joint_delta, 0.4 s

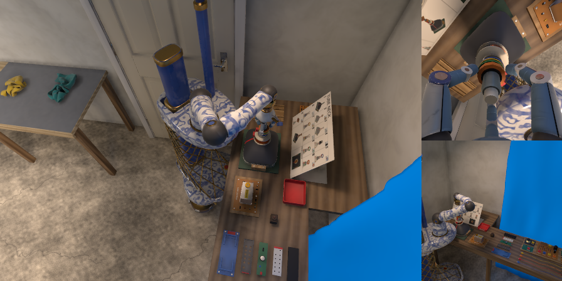R joints 33 65 99 133 -67 79 -139, 316 187 247, 1 1 -100, -53 -85 -1, 54, tips 0 -35 146, 30 18 147, -30 17 146. Torso joints 588. Base. Camera 786 -461 1366, -45 30 -84, 65 75 -8

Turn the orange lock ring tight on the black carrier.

R500500500500500500501477t500517495i478487492m520488493 B500500500
